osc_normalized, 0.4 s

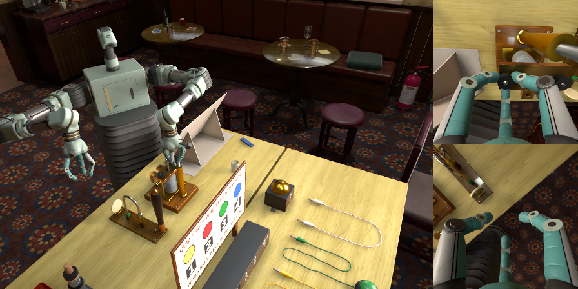R 465 -300 210, 33 -6 -94, -62 -77 -16, 53, tips 0 -34 146, 30 17 147, -30 17 146. L 543 76 168, 0 0 -100, 88 -48 0, 22, tips 0 19 146, 16 -11 146, -16 -10 145. Base. Camera 1636 -291 1085, -71 38 -59, 49 87 -3

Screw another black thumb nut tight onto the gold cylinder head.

[0.000, 0.000, 0.000, 0.000, 0.000, 0.000, 0.25, 0.000, 0.000, 0.000, 0.000, 0.000, 0.000, 0.000, 0.000, 0.000, 0.000, 0.000, 0.000, 0.000, 0.000, 0.000, 0.89, 0.000, 0.098, 0.061, 0.106, -0.080, 0.093, -0.115, -0.070, 0.093, 0.000, 0.000, 0.000]
